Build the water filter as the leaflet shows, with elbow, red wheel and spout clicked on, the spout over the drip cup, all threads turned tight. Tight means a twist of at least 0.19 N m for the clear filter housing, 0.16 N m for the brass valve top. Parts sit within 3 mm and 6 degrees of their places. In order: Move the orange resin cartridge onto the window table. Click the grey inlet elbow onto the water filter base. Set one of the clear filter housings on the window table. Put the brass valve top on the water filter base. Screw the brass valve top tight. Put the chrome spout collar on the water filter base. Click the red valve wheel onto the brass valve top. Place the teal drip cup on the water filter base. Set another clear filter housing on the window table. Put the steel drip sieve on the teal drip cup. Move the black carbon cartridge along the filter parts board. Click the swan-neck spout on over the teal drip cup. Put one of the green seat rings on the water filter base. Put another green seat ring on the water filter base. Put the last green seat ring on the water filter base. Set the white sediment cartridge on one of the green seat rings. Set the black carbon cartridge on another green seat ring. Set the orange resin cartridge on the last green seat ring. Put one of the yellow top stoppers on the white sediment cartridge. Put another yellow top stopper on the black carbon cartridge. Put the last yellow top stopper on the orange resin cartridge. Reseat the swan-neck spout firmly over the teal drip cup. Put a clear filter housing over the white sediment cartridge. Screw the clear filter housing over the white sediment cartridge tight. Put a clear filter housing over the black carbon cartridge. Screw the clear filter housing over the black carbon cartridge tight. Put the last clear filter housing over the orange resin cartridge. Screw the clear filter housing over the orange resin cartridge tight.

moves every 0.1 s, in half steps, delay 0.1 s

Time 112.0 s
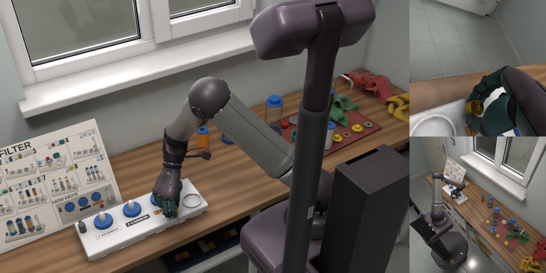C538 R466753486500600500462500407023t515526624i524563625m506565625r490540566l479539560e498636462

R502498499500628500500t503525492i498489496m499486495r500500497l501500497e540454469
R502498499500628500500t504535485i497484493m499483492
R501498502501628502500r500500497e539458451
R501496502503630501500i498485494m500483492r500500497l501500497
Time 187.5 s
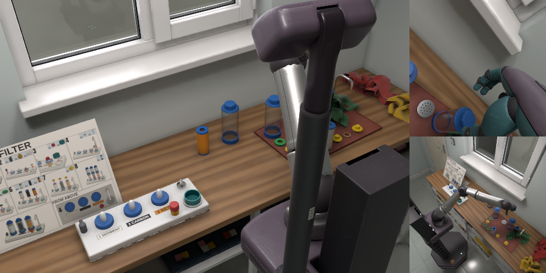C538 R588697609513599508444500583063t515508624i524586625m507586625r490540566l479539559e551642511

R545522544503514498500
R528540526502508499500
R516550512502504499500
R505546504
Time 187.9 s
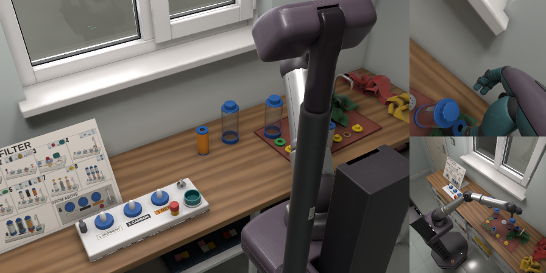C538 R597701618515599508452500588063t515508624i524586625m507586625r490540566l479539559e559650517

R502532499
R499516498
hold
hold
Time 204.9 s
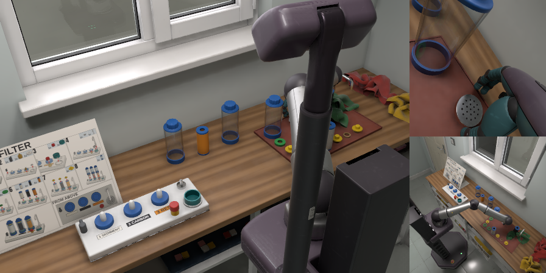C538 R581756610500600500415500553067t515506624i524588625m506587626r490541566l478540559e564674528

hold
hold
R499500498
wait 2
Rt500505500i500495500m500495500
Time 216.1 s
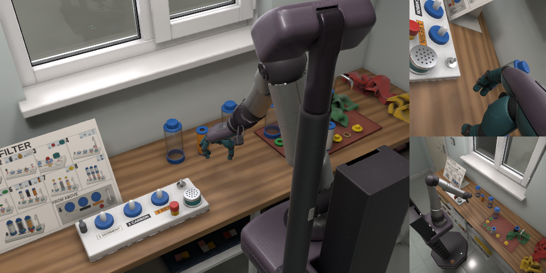C538 R506729528505599516405500531057t515511625i524583625m506583625r490540566l478539560e538612456

R591464593517540493500e505498502
R592464595516540491500e499502507
R592464595516542491500
R591466593515542489500
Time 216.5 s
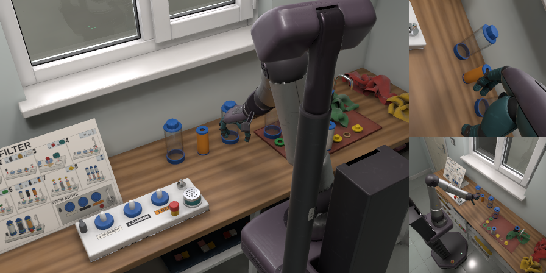C538 R520724542513597521414500551058t515511625i524583625m506583625r490540566l478539560e538612456

R589466594515542489500
R589464594512540489500
R590464596512540489500e456524536
R590466596511540487500e444532543
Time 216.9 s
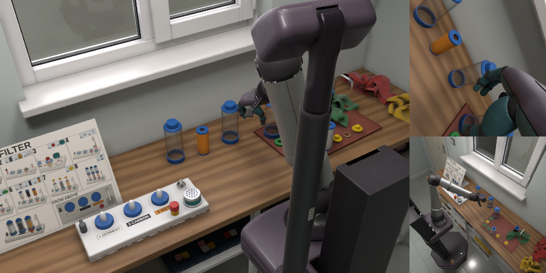C538 R537717561526594524431500572058t515511625i524583625m506583625r490540566l478539560e533615462

R590470596513542486500e435540552
R590476596512542484500
R591482598510542485500
R591492601509540483500
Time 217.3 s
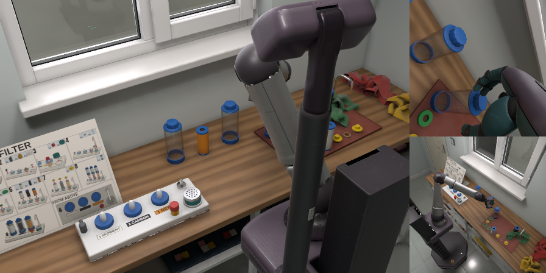C538 R551713576538590522448500586058t515511625i524583625m506583625r490540566l478539560e525620469

R592500600507542484500e431598598
R592510600506542483500e435616605
R590520599506542483500e445634611
R590530599506540483500e462646613
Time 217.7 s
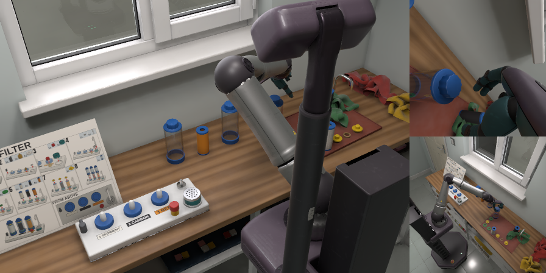C538 R567713593550585514471501596058t515511625i524583625m506583625r490540566l478539560e513636485

R589540597505538484500e483658613
R588546595505538484500
R588548595502538483500
R587550594500538484500
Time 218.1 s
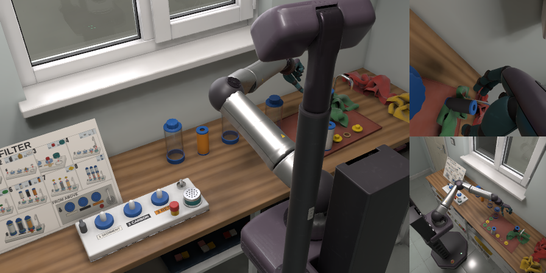C538 R582720610561580503495500600058t515511625i524583625m506583625r490540566l478539560e508662505

R583550591500538484500
R574548580499534487500
R563544568500528488500
R550536552500522491500
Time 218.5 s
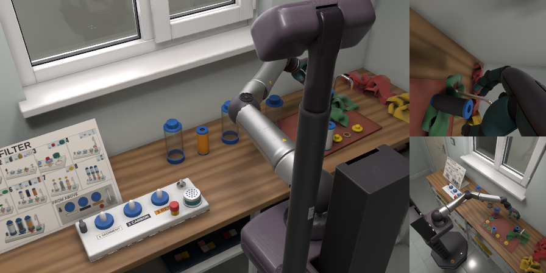C538 R596727625567574488517501599058t515511625i524583625m506583625r490540566l478539560e522686521

R537528537501516493500
R524518523500510496500
hold
hold
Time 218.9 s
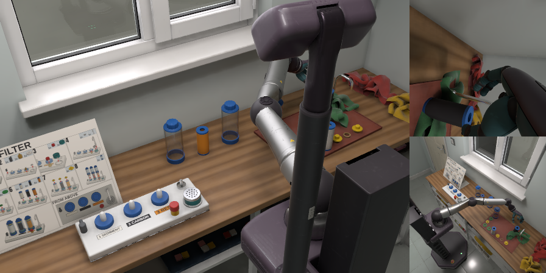C538 R603732632568571481526501597058t515511625i524583625m506583625r490540566l478539560e539694528

hold
hold
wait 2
R498498497
hold
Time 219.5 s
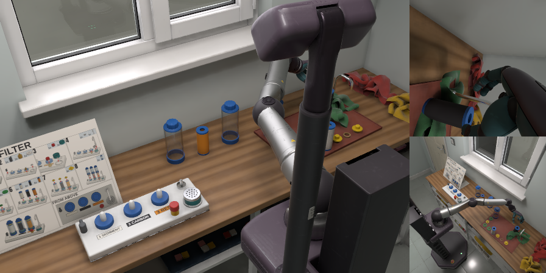C538 R603732632568571481526501597058t515511625i524583625m506583625r490540566l478539560e541695528

R498498497
R498498497
hold
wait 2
R514506492502500499500
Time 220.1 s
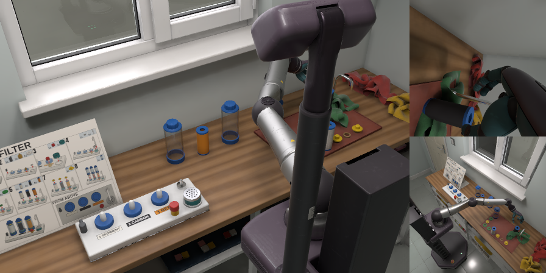C538 R602732632568571481526501597058t515511625i524583625m506583625r490540566l478539560e541695528

R529516486
R540524482
R543526483e503522501
R540528485
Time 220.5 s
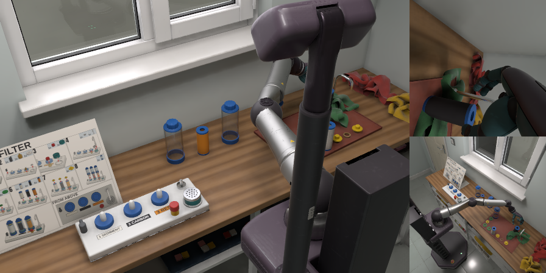C538 R606735631568571482526500597058t515511625i524583625m506583625r490540566l478539560e540696528

R534528488
R530526488
R525522491
R518514492
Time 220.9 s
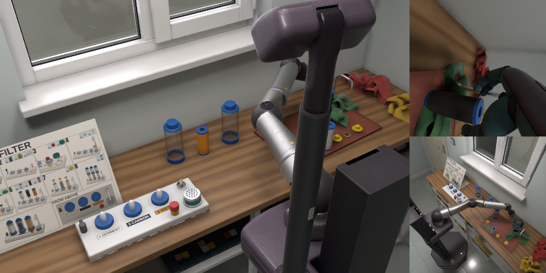C538 R612740629568571482526500597058t515511625i524583625m506583625r490540566l478539560e540699528

hold
hold
hold
Rt500505500i500495500m500495500
hold
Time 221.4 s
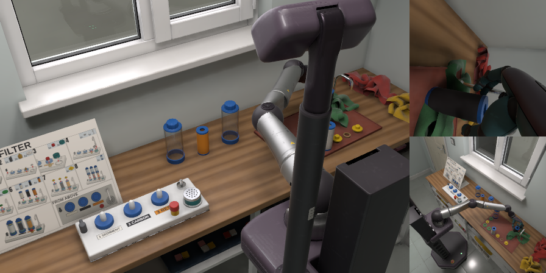C538 R615742628568571482526500597058t515511625i524583625m506583625r490540566l478539560e541700528

Ri500495500m500495500
Rt500504500i500495500m500495500
Rt500504500i500495500m500495500
Rt500504500i500495500m500495500
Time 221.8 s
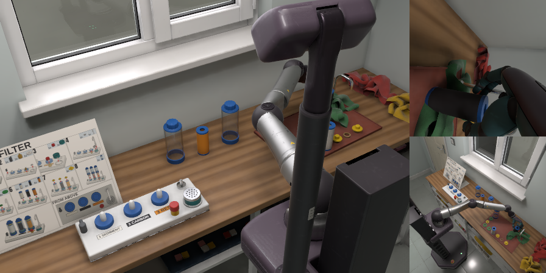C538 R615742628568571482526500597045t515516625i524576625m506576625r490540566l478539560e541700528

Rt500504500i500495500m500495500
Rt500503500i500499500m500499500
Rt500509498i500497499m500497498r500500498l500500498
Rt501514497i499495499m500495498r500500497l501500497
Rt501515497i499494499m500494498
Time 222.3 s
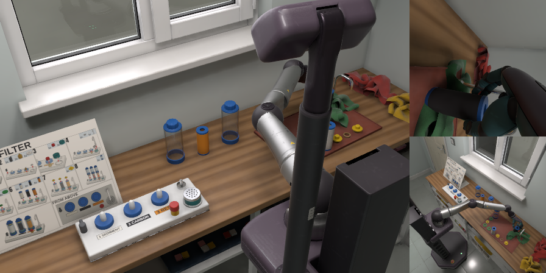C538 R615742628568571482526500597040t515518624i524574625m506574625r490540565l478539559e541700528

Ri499492499m500492499r500500497l501501497
Rr500500497
Rm500492498l501500498
Rt501514498r500500497l500500498
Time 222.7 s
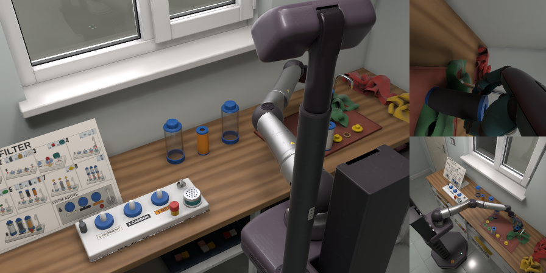C538 R615742628568571482526500597039t515519624i523574625m506573626r490540561l479540555e541700528

hold
Rm500493498r500501497l500500498
hold
Rr500501498l500501498e504482503
Re504468503
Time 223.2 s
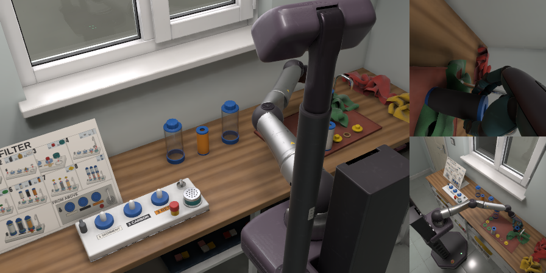C538 R615742628568571482526500597039t515519624i524573625m506573625r490541558l479540553e541700528

hold
Rr499501499l500501499
hold
Re517446502
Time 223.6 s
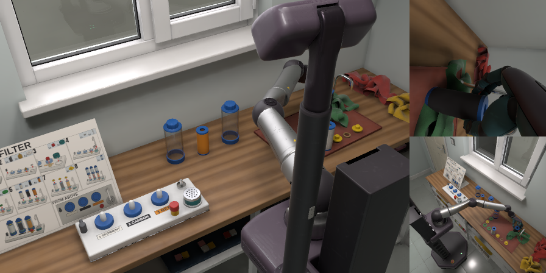C538 R615742628568571482526500597039t515519625i524573625m506573625r490541557l478541551e541696528

Rt501515497r500502499e521434500
Re527436503
Re520460498
hold
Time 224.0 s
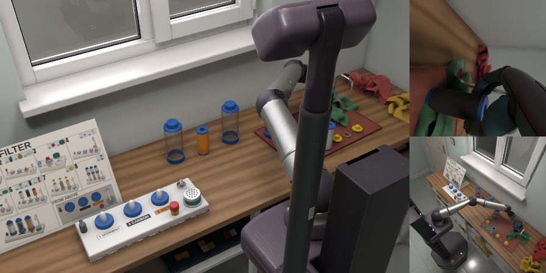C538 R615742628568571481526500596039t515519624i523573625m506573625r490543556l478542551e544688528

hold
hold
hold
R492488498
R481476499
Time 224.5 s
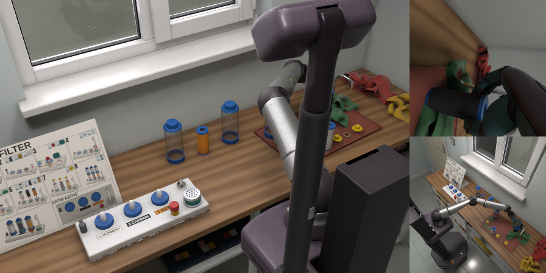C538 R615742628568571482526500597039t515519624i524573625m506573625r490543556l478542551e545685528

R464466497502496499500
R452462492502494499500
R444460486500492500500
R446458477500492500500
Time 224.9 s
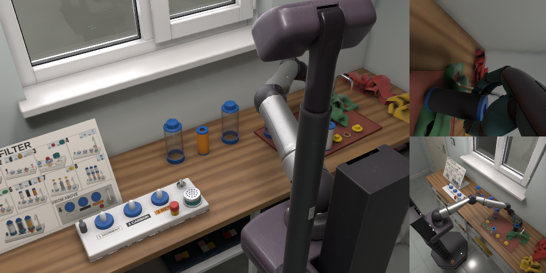C538 R610738628569571483524499597039t516519624i524573625m506573625r490543556l478542551e541682527

R452458467500490500500
R460460458500490500500
R468460451500488500500
R472462447500488500500
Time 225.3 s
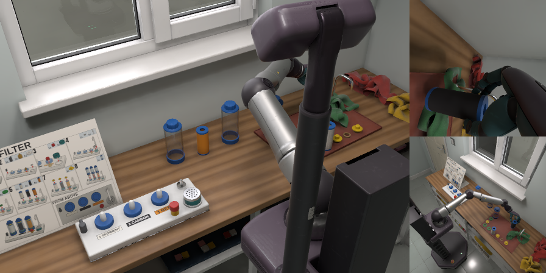C538 R601731624570571487519499598039t516519624i524573625m506573625r490543556l478542551e531672522

R475462443500488500500
R477466442498488501500
R484474438498488501500
R493486438498486501500
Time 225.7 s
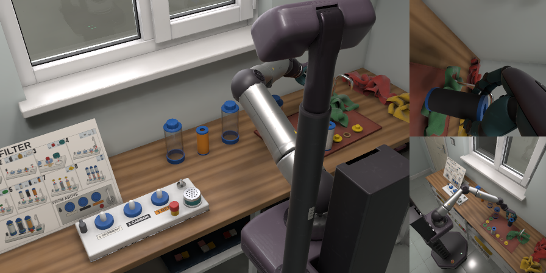C538 R597725615570571493511499599039t516519624i524573625m506573625r490543556l478542551e524660514

R504504441500486500500
R513518449500488500500
R520530457500490500500
R524536461498490501500
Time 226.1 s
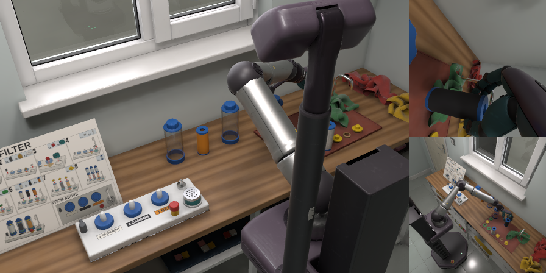C538 R597725605571571498503499600039t516519624i524573625m506573625r490543556l478542551e521652508

R527536462498490501500
R527536462500490500500
R523534464500490500500
R522530469500492500500
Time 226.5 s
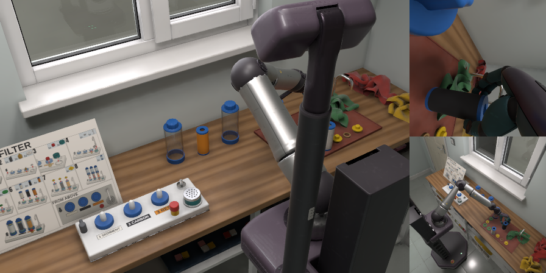C538 R601731599571571502497500600039t516519624i524573625m506573625r490543556l478542551e524649507

R513518479
R508508489
hold
hold
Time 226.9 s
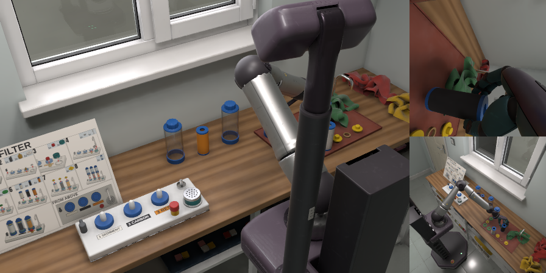C538 R604735595571571504494500600039t516519624i524573625m506573625r490543556l478542551e526647507

hold
hold
hold
R502498499
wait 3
R499508498501500502500
R499516498500500504500
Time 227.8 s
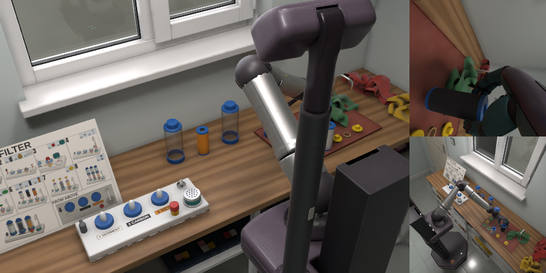C538 R604735595570571504494500600039t516519624i524573625m506573625r490543556l478542551e527647508

R499524498
R500526500t499515497
R499526498
R499520498
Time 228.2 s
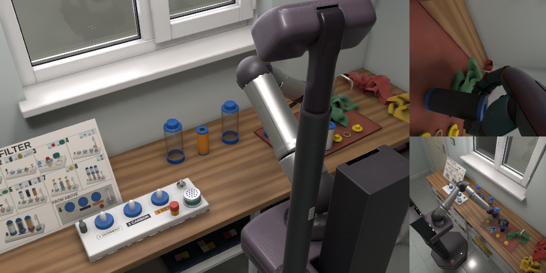C538 R603740596569572504494500600039t515519624i524573625m506573625r490543556l478542551e527649509

R501512497
hold
hold
Rt502514497
hold
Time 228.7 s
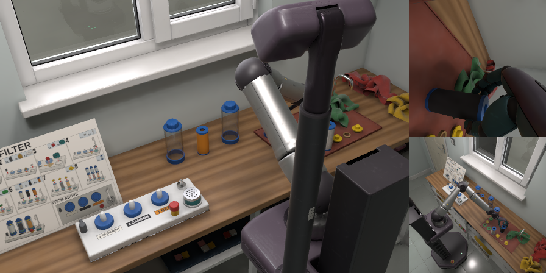C538 R603742595569572504494500600039t514519624i524573625m506573625r490543556l478542551e527651510

hold
Rt501507499i500496499m500497499
Rt499500500i500501500m500500501
Rt499498500i500502500m500502500
Rt499496500i500505500m500504500
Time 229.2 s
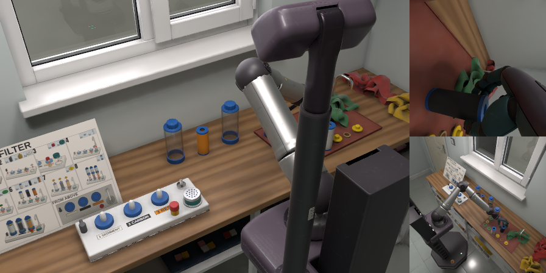C538 R603742595569572504494500600040t515518624i524573625m506573625r490543556l478542551e527651510

Rt500493500i500509500m500509499r500499502l500499501
R502496499t501493500i500507500r500498505l501497503
Rt501497500m500505500r500499504l501498505
Rr500498506
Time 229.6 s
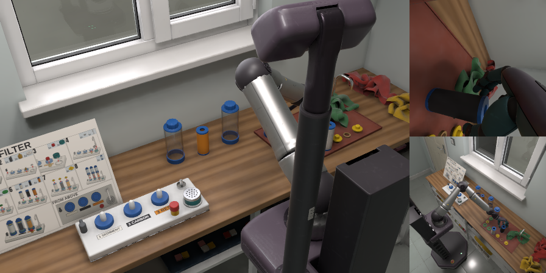C538 R603742595569572504494500600056t515511624i524582625m506582625r490542559l478539553e527651510

Rr500499505l500500502
R499498498r500499504l500500502
R492488498
R485476497r500500502l500500502
